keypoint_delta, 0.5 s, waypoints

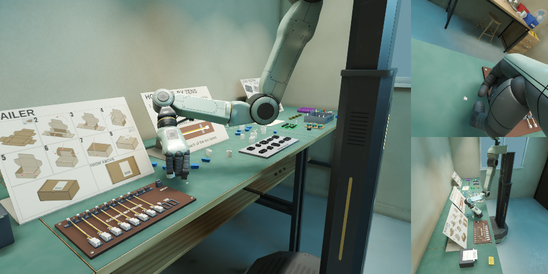R -87 351 798, 0 100 0, 33 0 -94, 2, tips 22 41 129, 24 72 131, 7 52 89, -13 48 80. Base. Camera 1157, 0 26 96, 100 2 0

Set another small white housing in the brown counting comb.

R521527503499500504501500495t500500500i500500500m500500500r500500500 B500500500
